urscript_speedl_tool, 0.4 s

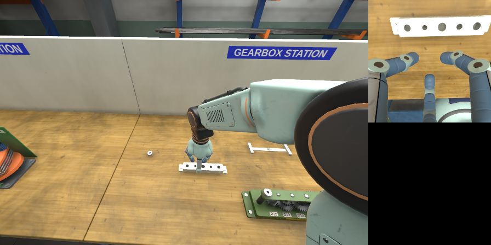R 60 528 340, 1 100 -1, 83 -1 -56, 38, tips 0 -27 147, 23 13 147, -23 13 146. Base. Camera 646, 0 66 75, 100 0 0

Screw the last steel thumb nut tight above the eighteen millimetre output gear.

speedl(in_tool([-0.018, -0.187, 0.034, 0.01, -0.02, -0.69]), a=5)
rq_move(187)
set_thumb([0.000, 0.000, 0.000])
set_index([0.000, 0.000, 0.000])
set_middle([0.000, 0.000, 0.000])
set_base([0.000, 0.000, 0.000])
